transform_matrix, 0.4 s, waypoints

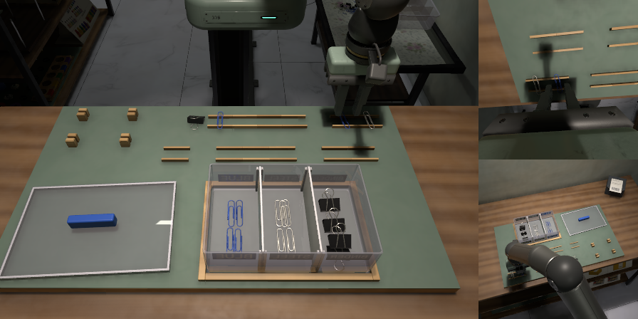R 513 245 60, 0 0 -100, 0 -100 0, 24. Camera 1021 41 519, -64 0 -77, 0 100 0
matrix: 1.000 -0.001 -0.003 0.513 -0.001 -1.000 0.005 0.245 -0.003 -0.005 -1.000 0.060; gripper: 0.024

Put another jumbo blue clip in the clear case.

matrix: 1.000 -0.001 -0.005 0.513 -0.001 -1.000 -0.004 0.245 -0.005 0.004 -1.000 0.036
